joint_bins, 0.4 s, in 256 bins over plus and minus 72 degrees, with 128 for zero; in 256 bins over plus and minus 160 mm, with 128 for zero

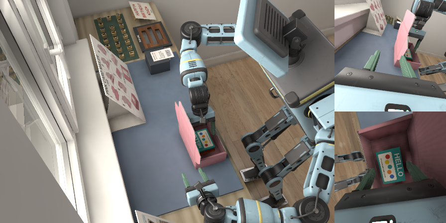R joints 123 25 -102 107 -87 60 -10, 457 -5 82, -1 33 -94, 100 1 -1, 86. L joints 96 51 -65 76 -35 69 -82, 587 210 179, 1 -96 -29, -100 -1 1, 56. Torso joints 359. Base. Camera 812 767 1326, -15 -60 -79, -95 30 -4

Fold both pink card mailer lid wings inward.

124 159 141 142 141 121 107 176 128 128 128 128 128 128 128 129 128 128 128 128
